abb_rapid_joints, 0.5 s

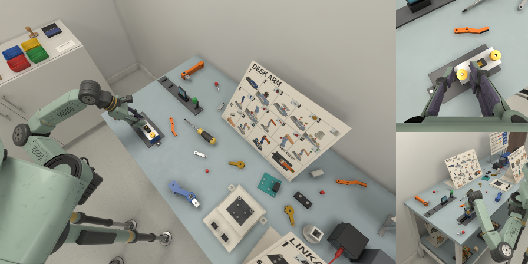R joints -75 84 61 138 73 86 -2, 570 -44 72, 21 -42 -88, -89 -46 1, 34. Torso joints 590. Base. Camera 177 -476 795, 47 18 -86, 27 -96 -5
MoveAbsJ [-74.9,83.5,61.3,137.8,73.2,85.7,-2.4], vmax, fine, tool0;
g_MoveTo 34.0;
Set_torso [589.6];
Set_base [0.0,0.0,0.0];

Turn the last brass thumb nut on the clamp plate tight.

MoveAbsJ [-73.2,94.8,60.9,134.6,67.6,85.1,-34.4], vmax, fine, tool0;
g_MoveTo 38.0;
Set_base [0.1,0.0,0.0];
